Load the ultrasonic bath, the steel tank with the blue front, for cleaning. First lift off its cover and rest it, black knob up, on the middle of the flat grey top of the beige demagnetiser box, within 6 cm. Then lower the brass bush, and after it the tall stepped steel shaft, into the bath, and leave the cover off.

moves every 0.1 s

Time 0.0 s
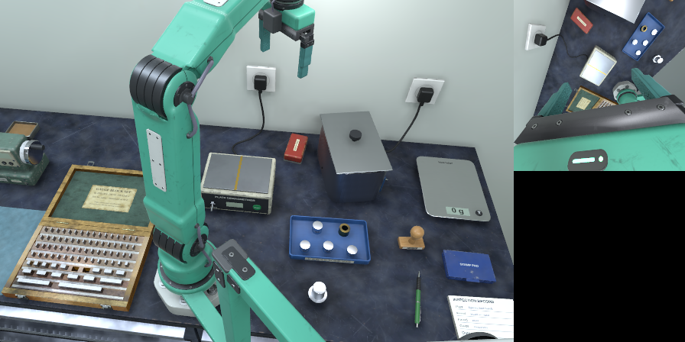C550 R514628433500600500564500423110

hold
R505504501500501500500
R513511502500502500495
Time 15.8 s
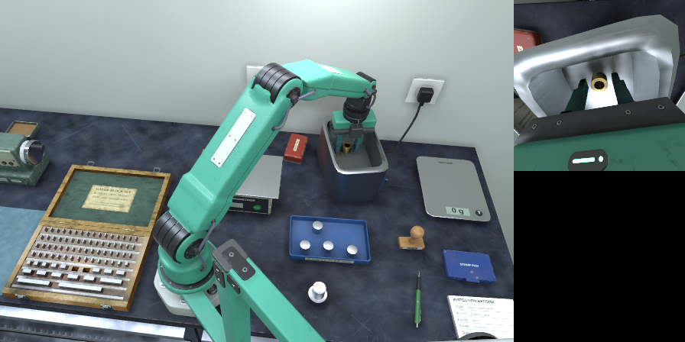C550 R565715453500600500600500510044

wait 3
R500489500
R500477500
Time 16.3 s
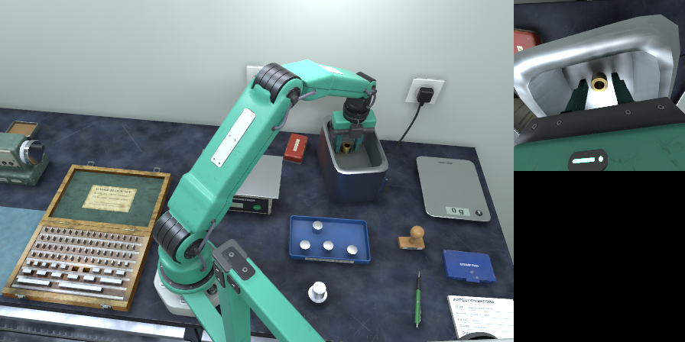C550 R565715453500600500600500510044

R500459500
R499447498
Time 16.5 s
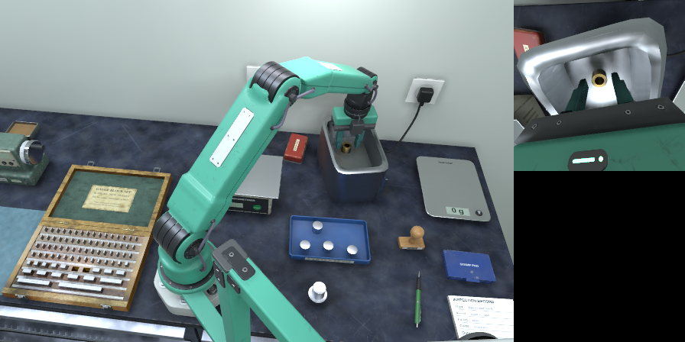C550 R565710453500600500600500510044

R497444488
R493450475
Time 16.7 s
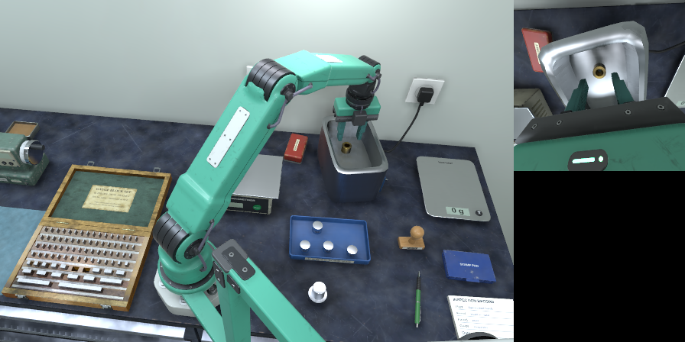C550 R565701453500600500600500510044

R488464456
R484477442
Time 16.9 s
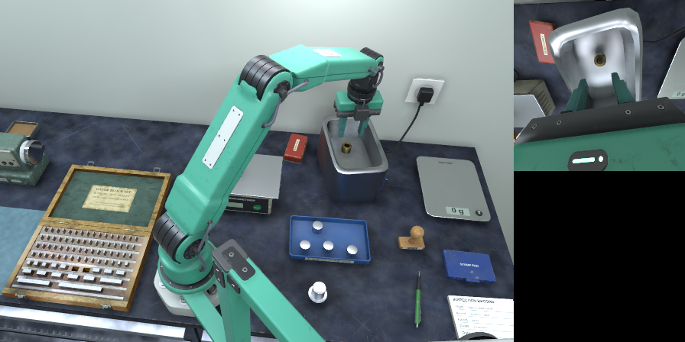C550 R564694447500600500600500510044

R481488433
R479495429500500500503
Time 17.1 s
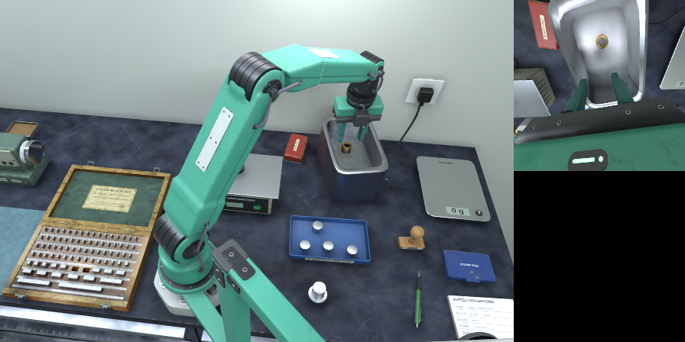C550 R561691437500600500600500510044

R478500427
R478503426500500500503
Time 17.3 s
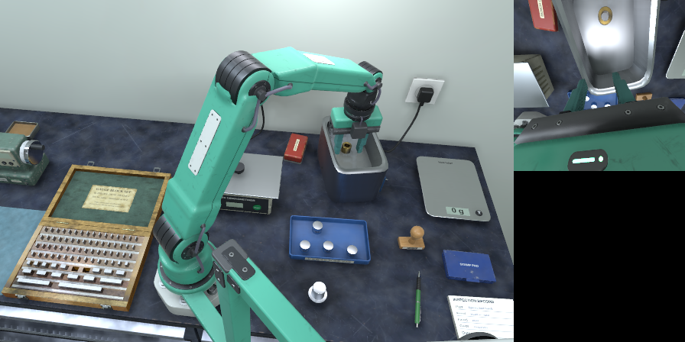C550 R558691426501600500600499510047

R479505426
R479507427
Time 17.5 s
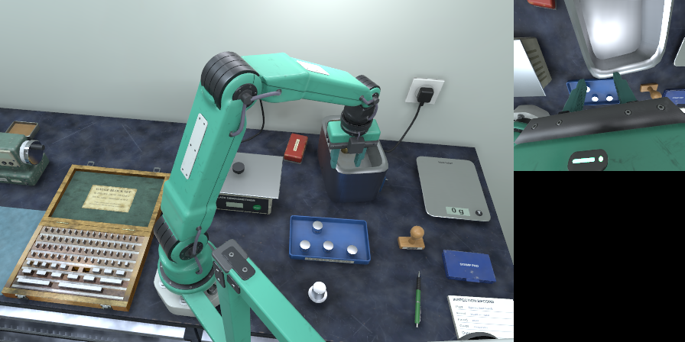C550 R555692415501600500600499510049

R479508427
R479509427499500501505
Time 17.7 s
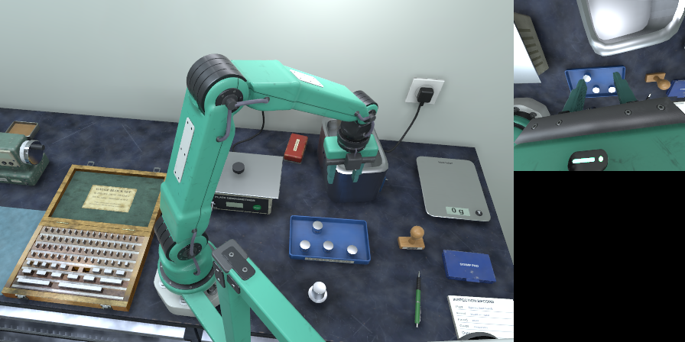C550 R552693403501600500600499510049

R479510427
R479511428
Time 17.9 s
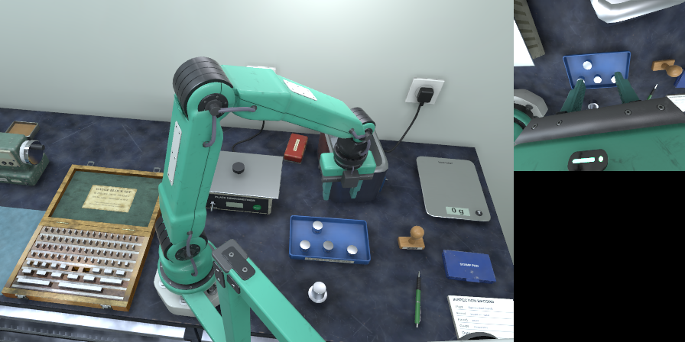C550 R549694392500600500600500510054

R479513428
R479514428
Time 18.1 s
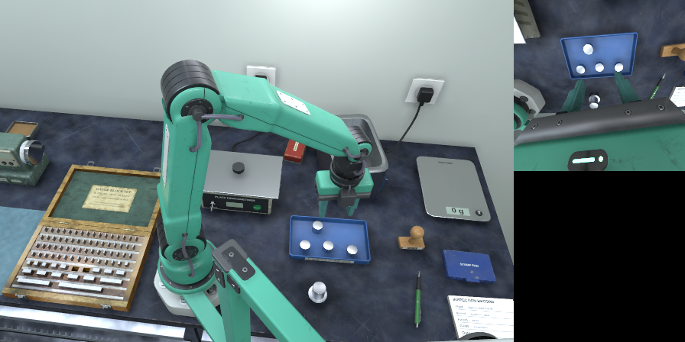C550 R546696381500600500600500510054

R480517428
R480520430500500500503
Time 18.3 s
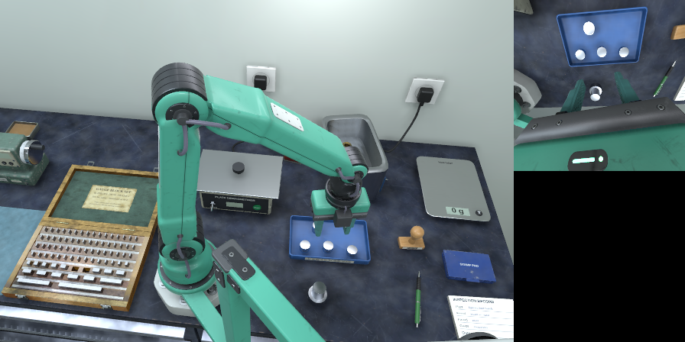C550 R543698370500600500600500510054

R482526435
R483530442
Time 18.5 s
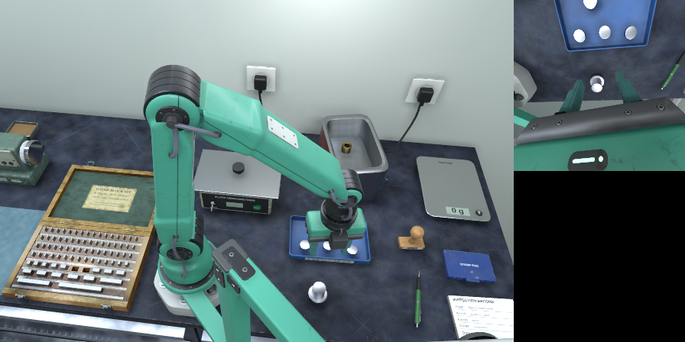C550 R541702359500600500600500510057

R488530457
R492527472
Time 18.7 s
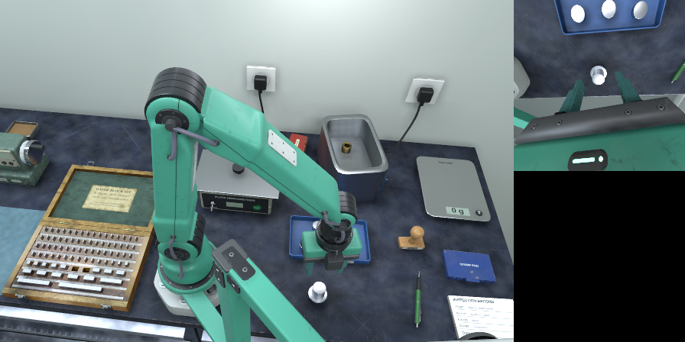C550 R538707351500600500600500510057

R497519485
hold
